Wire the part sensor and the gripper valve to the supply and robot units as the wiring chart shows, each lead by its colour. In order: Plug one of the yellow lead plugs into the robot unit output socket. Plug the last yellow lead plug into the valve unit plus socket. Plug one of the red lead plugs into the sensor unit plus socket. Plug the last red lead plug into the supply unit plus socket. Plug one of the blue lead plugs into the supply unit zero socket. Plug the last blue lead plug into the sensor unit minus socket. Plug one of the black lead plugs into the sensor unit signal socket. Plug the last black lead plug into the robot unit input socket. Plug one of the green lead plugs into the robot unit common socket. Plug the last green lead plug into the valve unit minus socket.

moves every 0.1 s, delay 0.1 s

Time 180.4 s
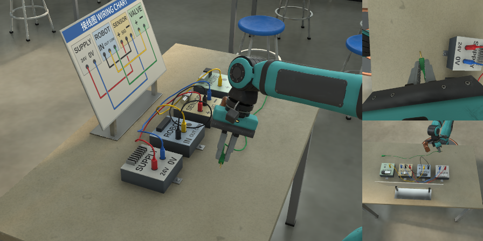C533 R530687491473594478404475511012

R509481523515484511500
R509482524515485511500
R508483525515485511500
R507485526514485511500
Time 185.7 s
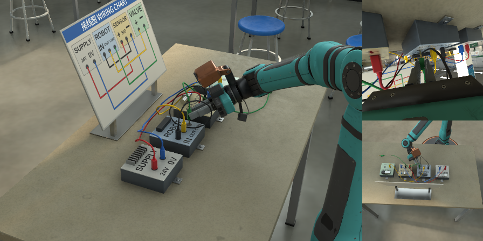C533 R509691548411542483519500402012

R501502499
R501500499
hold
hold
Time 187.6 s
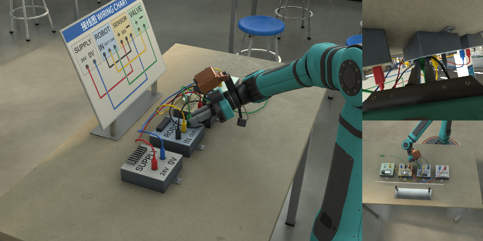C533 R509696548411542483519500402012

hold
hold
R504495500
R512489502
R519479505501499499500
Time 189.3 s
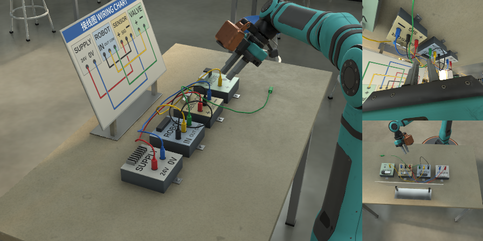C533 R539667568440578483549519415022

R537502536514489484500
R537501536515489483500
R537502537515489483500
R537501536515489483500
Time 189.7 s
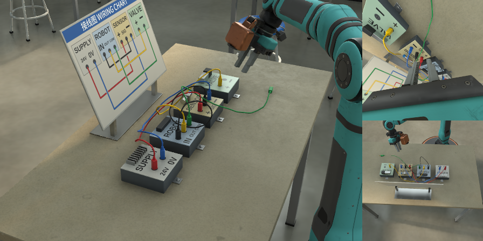C533 R551668581458590491563522426022

R537501536515489484500
R536500536515489484500
R535501535515489484500
R533502533515489483500
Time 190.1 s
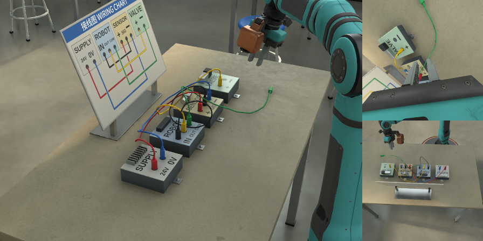C533 R564668594476597503577521439022

R531507531515489483500
R527516528515489484500
R524526525515489484500
R521537522514489484500
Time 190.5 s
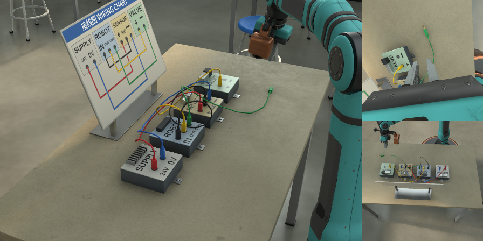C533 R575670606494598518588514454022

R518544520514490484500
R514547517512491487500
R510545513510493490500
R506540509507495493500
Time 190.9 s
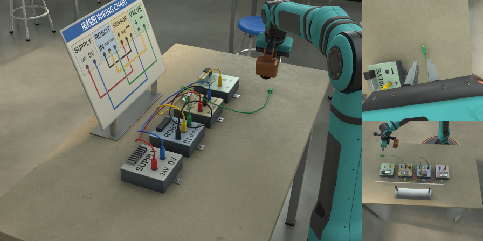C533 R583687614510593535595503468022

R503533505
R501523502
R501512500
R500504499
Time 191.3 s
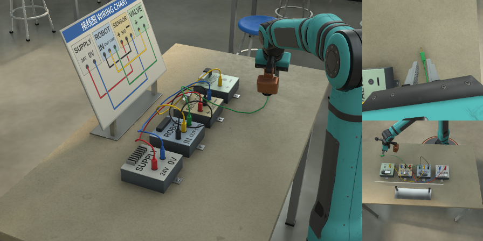C533 R584697616513591540596499471022

R500500499
hold
hold
R501506502
R502513505
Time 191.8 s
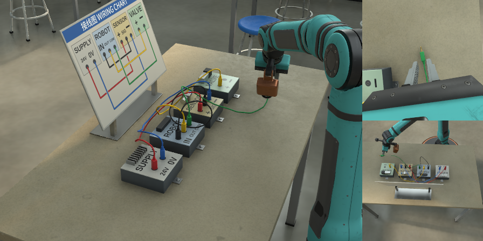C533 R584699616513591540596499471022

R502519507
R503519507501501500500
R503517506
R503514506
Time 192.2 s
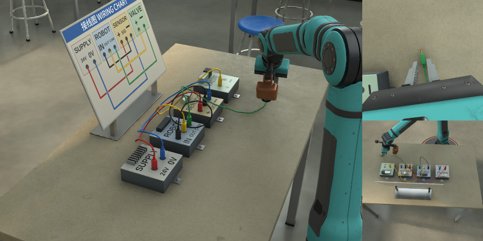C533 R584704619513591540596500470022

R502510504
R501506503
hold
R501500500
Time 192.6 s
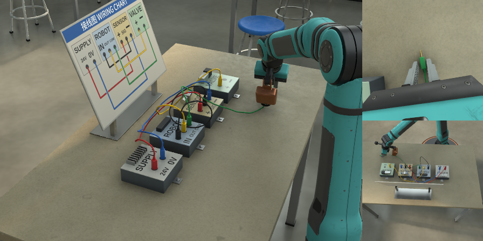C533 R585709621513590541595500470022

hold
hold
R500499499500500501478
hold
hold
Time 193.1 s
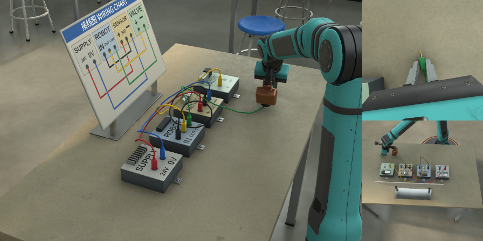C533 R585709621513590541595500470012

hold
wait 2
R500489497
R499479495499502502500
R498469494496505506500
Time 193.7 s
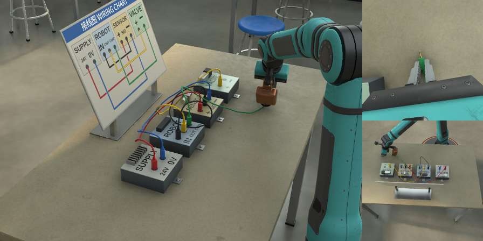C533 R585708621512591540595500470012

R497467494493508510500
R496468495491510514500
R495470495490511516500
R493472496490512517500
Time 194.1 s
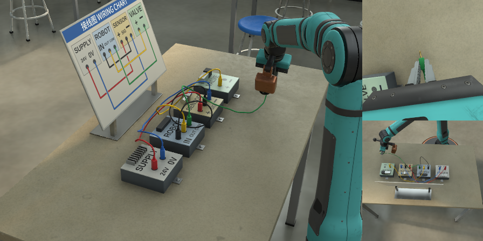C533 R584698619506594533592507462012

R491473497490513517500
R489473498490513517500
R488473498490512517500
R486474498490512517500
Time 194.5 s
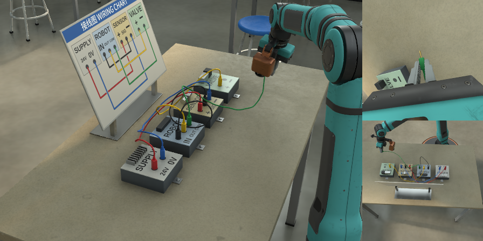C533 R581688618489597521581521445012

R485476499490512517500
R483478499490513517500
R481480500489513517500
R480482499489513517500
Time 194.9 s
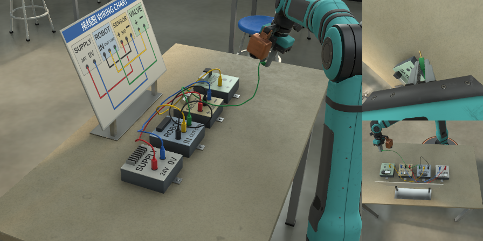C533 R575680618472595512566528430012

R480483500490512517500
R480484500490512517500
R480484501490512517500
R480485501490513517500
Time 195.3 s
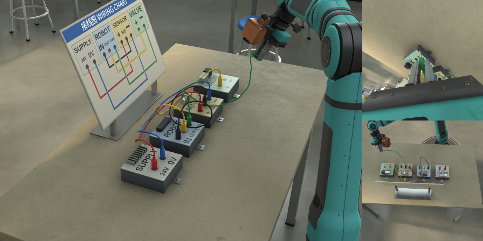C533 R569675619456590506550530419012

R480486501490513517500
R480488501490513517500
R480491501490512517500
R481496501490512517500
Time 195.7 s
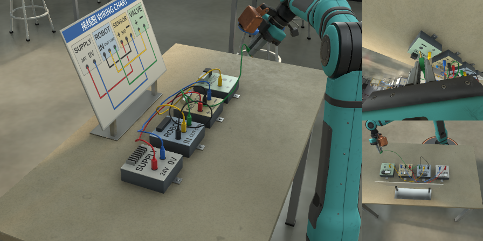C533 R561671619440580504531527409012

R482499501490512517500
R484501502490513517500
R485504502490513517500
R485508502490513517500
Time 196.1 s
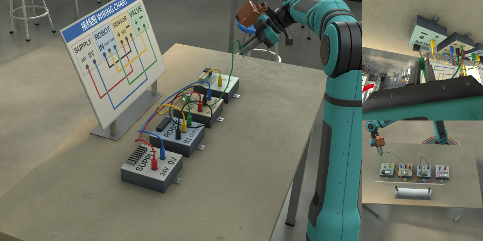C533 R554670621424565505509518402012

R485511502490513517500
R486515501491512516500
R487517501492511515500
R488519501494509511500
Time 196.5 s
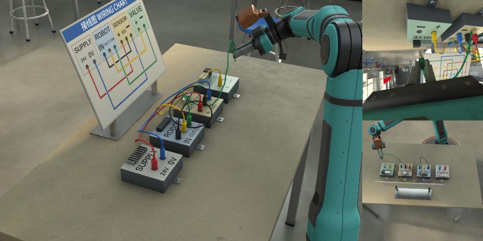C533 R549675622414549511491506401012

R490519501496506508500
R494513500
hold
R500500499500500500500
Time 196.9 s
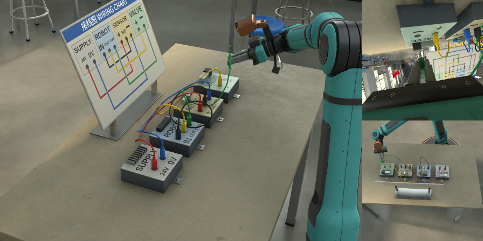C533 R545681622410542515484500401012

hold
hold
R497504499
R494509500499500500500
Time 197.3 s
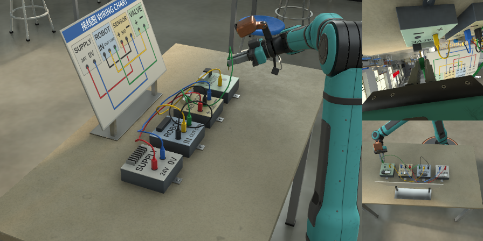C533 R545682622410542514484500401012

R492514500
R493515500
R495513499
R498511498
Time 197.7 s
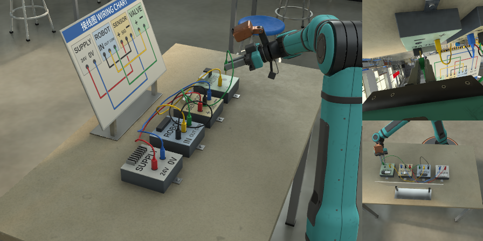C533 R543687623410542514484499401012

R499509498
R500508499
R500507499
R501507499
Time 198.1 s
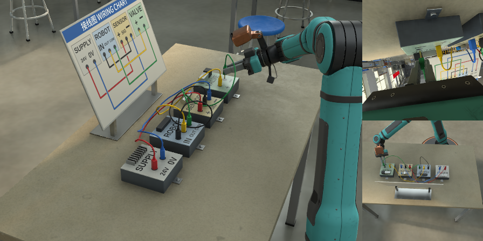C533 R542691623410542514484499401012

hold
hold
hold
hold
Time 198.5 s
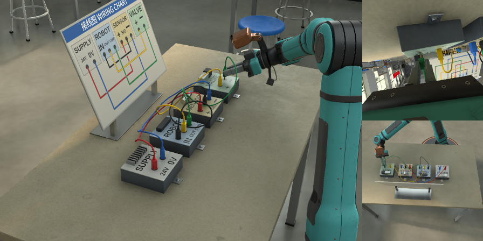C533 R542692623410542514484499401012

R500499499
hold
R500502499
R500506499
R500510499
R500512499
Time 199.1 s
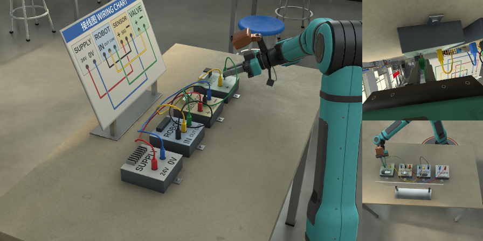C533 R542693623410542514484499401012

R500509499
hold
R500504499
R500499499
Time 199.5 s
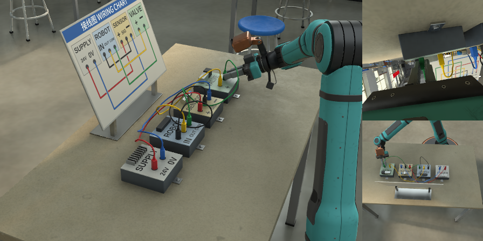C533 R542695623410541514484499401012

R500498499
hold
hold
R500497499500500500510
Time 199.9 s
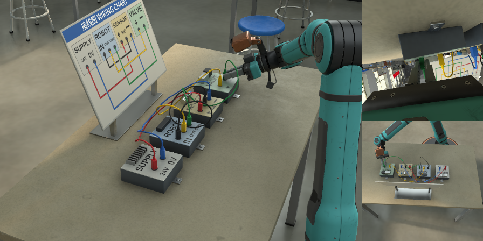C533 R542695623410542514484499401012

hold
hold
hold
R502498499
R509493498
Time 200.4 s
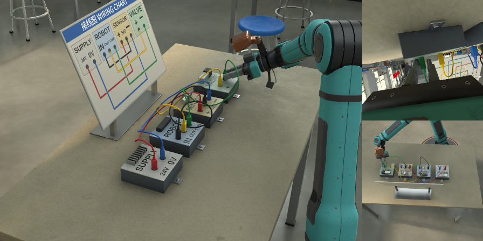C533 R542695623410542514484499401022

R518486496
R526475495
R530466494
R528455495501500503500
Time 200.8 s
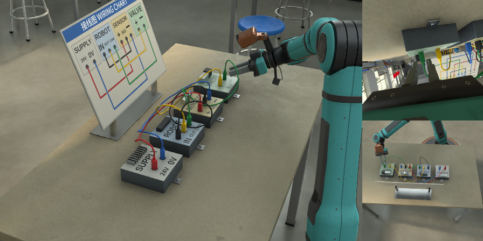C533 R549690622410542514484499401022

R523446495501500507500
R523443496502500510500
R526446495501500511540
R530454495502500511540
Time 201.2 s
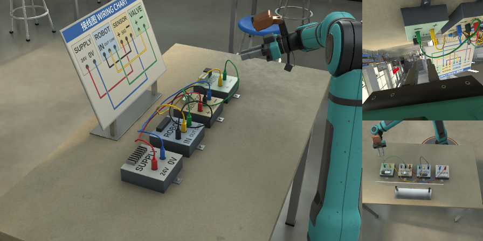C533 R557672621407534515484499401022

R529463494502500511540
R525478495502500511540
R519489496501500511540
R512497498501500507526
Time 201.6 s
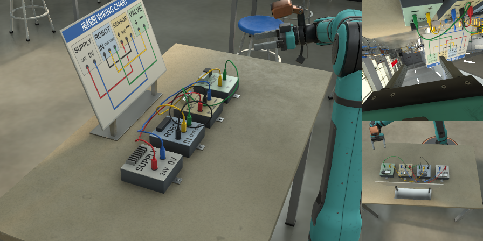C533 R567661619404522515484499401095

hold
hold
hold
hold
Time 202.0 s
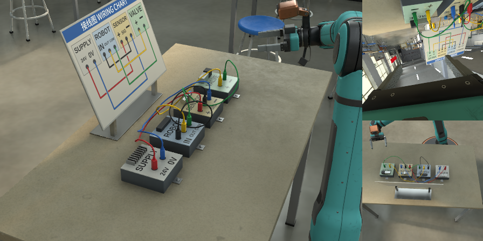C533 R569661619403517516484499401110

hold
hold
hold
hold
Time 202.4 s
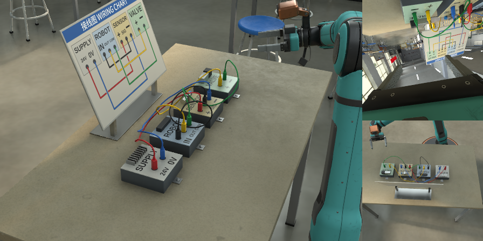C533 R569661619403517515484499401110

hold
hold
hold
hold
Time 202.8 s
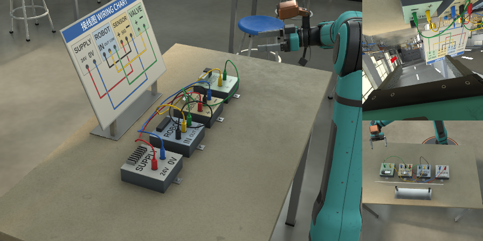C533 R569661619403517515484499401110

done
